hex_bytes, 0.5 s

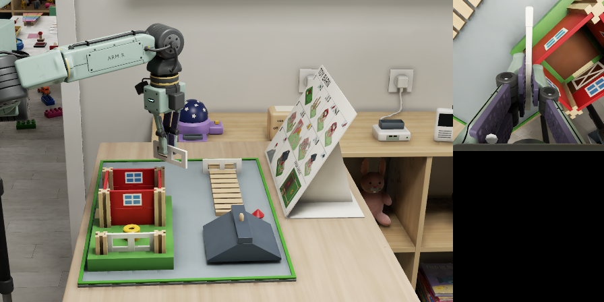R -127 634 1610, 1 100 0, -64 0 -76, 5. Base. Camera 815, 1 37 93, 100 -2 0

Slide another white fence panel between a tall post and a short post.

84FC997467F17ECC80FFF800800800
